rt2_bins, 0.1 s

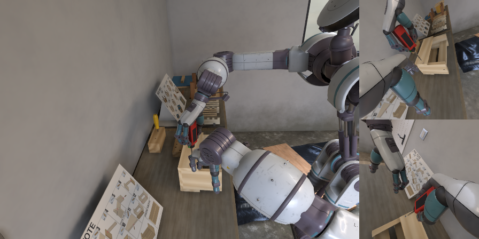R 626 140 1143, 2 2 -100, 76 65 3, 35, tips 8 28 151, 29 80 154, 6 88 155. L 568 296 1083, 0 0 -100, -53 85 0, 115, tips 21 10 153, 30 -125 154, 6 -125 155. Base. Camera 536 945 1704, 14 -86 -49, -99 -11 -9

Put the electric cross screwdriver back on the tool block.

0 135 120 132 128 128 121 213 128 128 128 128 128 128 128 128 128 128 128 128 128 128 128 9 128 128 128 128 128 128 128 128 128 128 128 128
